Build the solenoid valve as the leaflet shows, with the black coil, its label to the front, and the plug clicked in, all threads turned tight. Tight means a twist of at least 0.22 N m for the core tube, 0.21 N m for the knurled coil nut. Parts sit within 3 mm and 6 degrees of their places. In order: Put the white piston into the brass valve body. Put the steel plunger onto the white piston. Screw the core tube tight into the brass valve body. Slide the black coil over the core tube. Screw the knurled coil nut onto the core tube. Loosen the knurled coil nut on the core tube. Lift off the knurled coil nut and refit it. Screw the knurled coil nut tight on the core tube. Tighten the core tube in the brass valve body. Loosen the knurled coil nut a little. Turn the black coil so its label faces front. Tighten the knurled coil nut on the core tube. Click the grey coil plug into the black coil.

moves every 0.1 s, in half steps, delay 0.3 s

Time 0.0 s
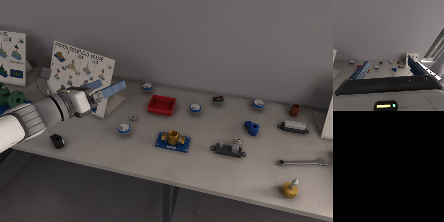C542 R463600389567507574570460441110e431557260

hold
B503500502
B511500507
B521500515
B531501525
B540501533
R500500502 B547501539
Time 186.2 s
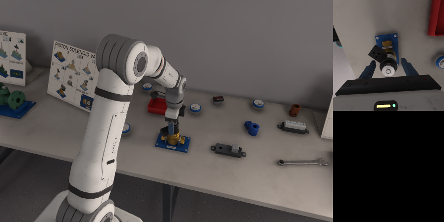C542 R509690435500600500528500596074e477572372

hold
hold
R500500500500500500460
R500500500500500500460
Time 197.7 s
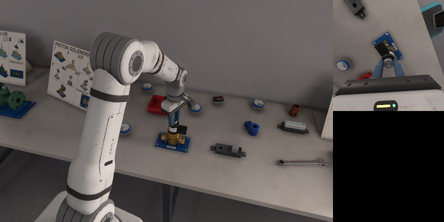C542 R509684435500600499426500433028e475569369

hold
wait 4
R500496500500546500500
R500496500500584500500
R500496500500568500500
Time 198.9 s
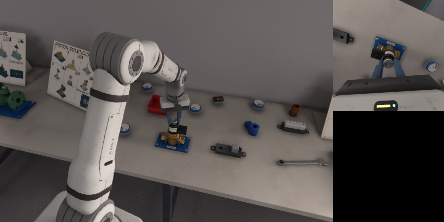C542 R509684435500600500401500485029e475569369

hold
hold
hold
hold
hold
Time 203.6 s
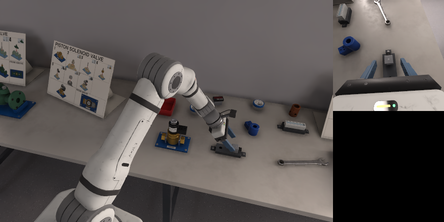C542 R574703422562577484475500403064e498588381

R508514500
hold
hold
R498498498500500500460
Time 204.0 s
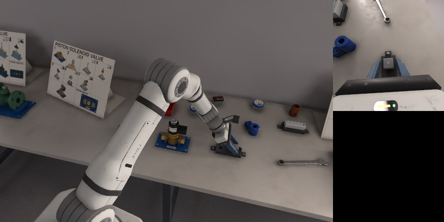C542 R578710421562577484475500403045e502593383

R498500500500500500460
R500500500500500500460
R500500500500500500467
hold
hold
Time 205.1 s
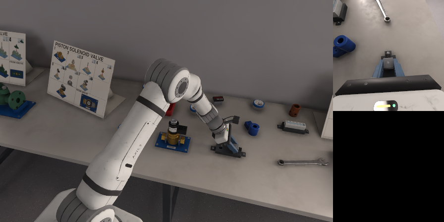C542 R578710421562577484475500403027e502594383

R460448508
R438442510502504498500
R420440513
R413444515
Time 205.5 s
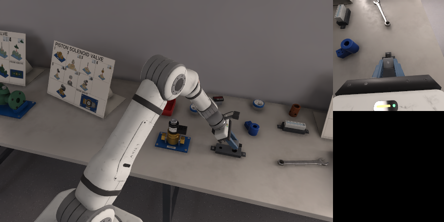C542 R576702421562577484475501403027e499589381

R409450518500500500500
R407454518
R405458518
R403464520500498502500
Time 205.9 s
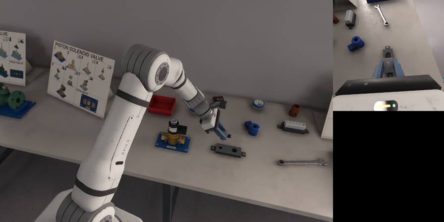C542 R561690424563576484473502404027e488580378

R407476518500496502500
R419486515498496502500
R440500512496498502500
R460510508496500504500
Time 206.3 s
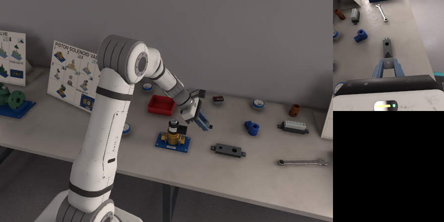C542 R541681428563576485474503403027e475573375

R482510503
R494502500
hold
hold
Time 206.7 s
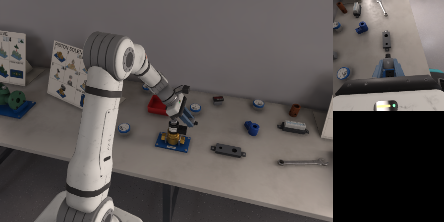C542 R528681431562577485476500403027e469571375

R484502505
R468506509
R466512509
R478516507
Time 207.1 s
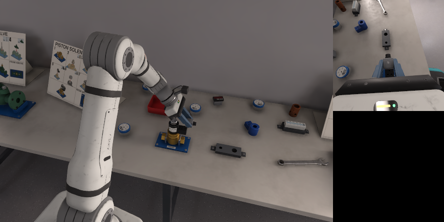C542 R527681431562577485476500403027e469572375

R490516502
R498514500
R500514500
R500514502
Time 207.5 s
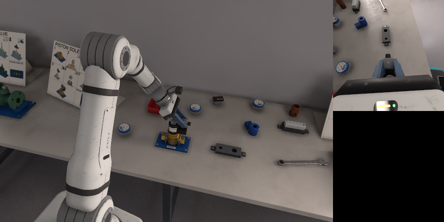C542 R521683433562577484476500403027e467572377

R500512502
hold
hold
R500510500
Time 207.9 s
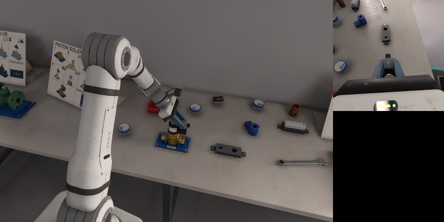C542 R521685433562577484476500403027e467573379

R500516500
R500520502500500502500
R500522502
R500520502
R500520502
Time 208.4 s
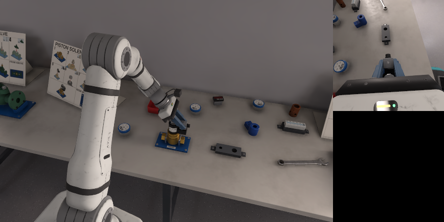C542 R521686433563577485476500403027e467574379

R500522502
hold
hold
R500514502
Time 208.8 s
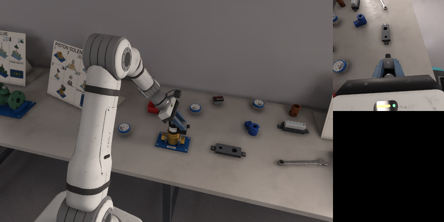C542 R521687433563576485476500403027e467574380

R500506500
R500498500
R500492500
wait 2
R500496500
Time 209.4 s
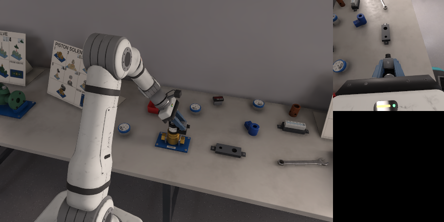C542 R521687433562577485476500403027e467574379

R500498500500500498523
hold
R500500500
hold
hold
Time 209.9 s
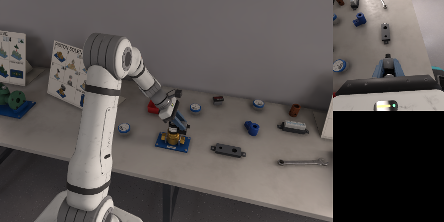C542 R521687433561577485476499403027e467574379

R500500500
hold
hold
R500498500
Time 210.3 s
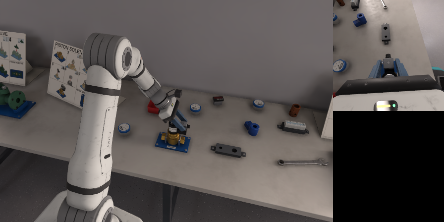C542 R521687433562577485476500403044e467574379

R498482500
R496462500500500500520
R486444503
R474434505
R458430510
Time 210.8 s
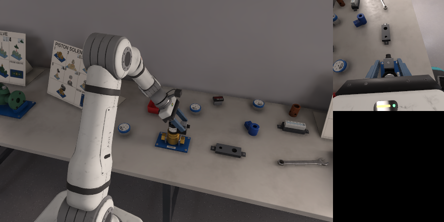C542 R521686433562577484476499403050e467573379

R448432510
R454448510
R468466507
R486484505
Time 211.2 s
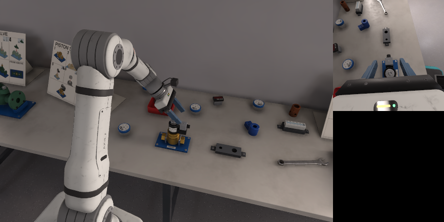C542 R516673434562577485476500403068e463568372

hold
R500500500
hold
hold
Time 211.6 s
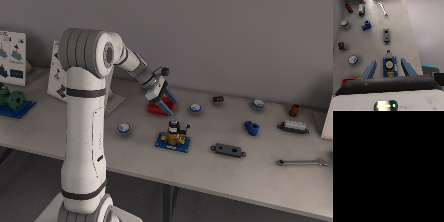C542 R509664436562577485476500403070e459566369

hold
hold
hold
hold
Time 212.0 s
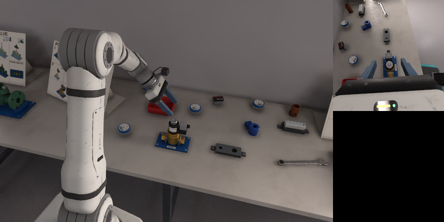C542 R509664436562577484476500403070e459566369

hold
hold
hold
hold
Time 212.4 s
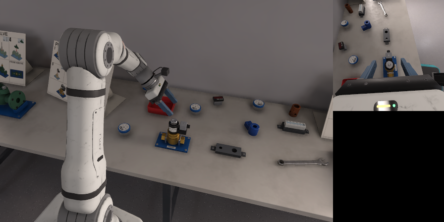C542 R509664436562577484476500403070e459566369

done
